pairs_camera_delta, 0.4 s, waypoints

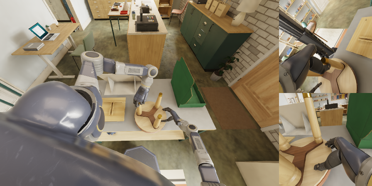R 206 190 791, -68 23 70, 16 -88 45, 86, tips 26 -4 125, 21 98 126, 5 98 125, -13 99 122, -28 99 105. L -4 66 657, 2 58 81, 52 -70 49, 19, tips 16 -30 124, 24 -63 125, 6 -64 125, -10 -43 56, -22 -42 51. Base. Head 32 54. Camera 829, -1 -58 -82

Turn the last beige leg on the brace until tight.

R: position x=-3 y=+6 z=+4 rotation rx=+0.5 ry=+0.4 rz=-0.4 grip=+1 thumb thumb_x=-11 thumb_y=+0 thumb_z=+0 index index_x=+0 index_y=-1 index_z=+0 middle middle_x=-1 middle_y=+0 middle_z=+0 ring ring_x=+0 ring_y=-1 ring_z=+0 little little_x=+0 little_y=+0 little_z=+0 | L: position x=+1 y=+0 z=+0 rotation rx=+0.3 ry=+10.2 rz=+15.3 grip=-15 thumb thumb_x=-3 thumb_y=-21 thumb_z=-7 index index_x=-2 index_y=+11 index_z=-3 middle middle_x=+0 middle_y=+12 middle_z=-5 ring ring_x=+0 ring_y=+0 ring_z=+0 little little_x=+1 little_y=+1 little_z=+1 | base forward=+0 left=+0 turn_left=+0.0
